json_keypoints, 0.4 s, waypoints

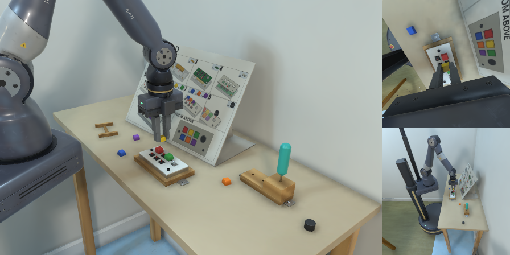R 323 -225 885, 0 0 -100, 90 -45 0, 18. Camera -389 -670 1308, 81 40 -43, 45 -89 1
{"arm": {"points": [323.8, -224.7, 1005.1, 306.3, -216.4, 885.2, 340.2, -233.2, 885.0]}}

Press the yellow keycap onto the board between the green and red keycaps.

{"arm": {"points": [319.4, -235.1, 976.6, 305.8, -228.7, 856.7, 331.8, -241.2, 856.6]}}
